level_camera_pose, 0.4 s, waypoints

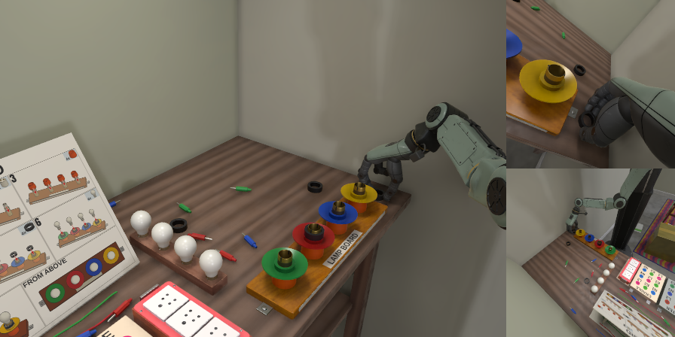R 340 577 933, 0 100 0, -70 0 71, 35, tips 20 28 149, 30 83 150, 8 82 150, -13 48 76. Base. Camera 1447, 0 48 88, 100 -1 0
R585644483500600500430500571035t500500500i500500500m500500500r500500500 B500500500

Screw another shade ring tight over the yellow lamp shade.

R583629481500600500427500569020t501513497i500494499m499492498r500501495
